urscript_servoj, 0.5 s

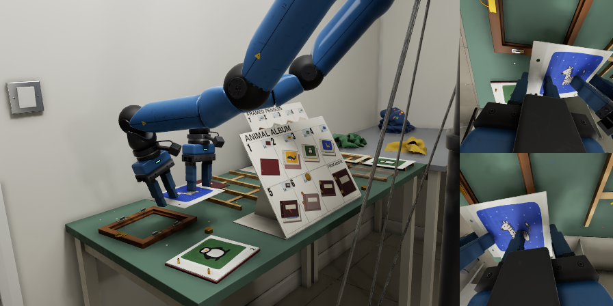R joints -27 35 46 9 -78 31, 559 69 111, -3 16 -99, -9 -98 -15, 54. L joints 4 31 53 13 -93 -10, 572 197 114, -16 -24 -96, -9 -96 25, 34. Torso joints 830. Base. Camera -79 915 433, 52 -83 -21, -85 -52 -5
servoj([-0.4735, 0.6092, 0.8033, 0.1583, -1.3696, 0.5342]) # right
rq_move(107) # right
servoj([0.0629, 0.5333, 0.9244, 0.2274, -1.6315, -0.1771]) # left
rq_move(162) # left
set_torso([0.830])
set_base([0.000, 0.000, 0.0000])

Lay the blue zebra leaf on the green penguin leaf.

servoj([-0.4888, 0.5913, 0.8419, 0.1654, -1.3808, 0.5492]) # right
rq_move(111) # right
servoj([0.0721, 0.5049, 0.9696, 0.2369, -1.6515, -0.1831]) # left
rq_move(166) # left
set_base([0.000, 0.001, 0.0017])
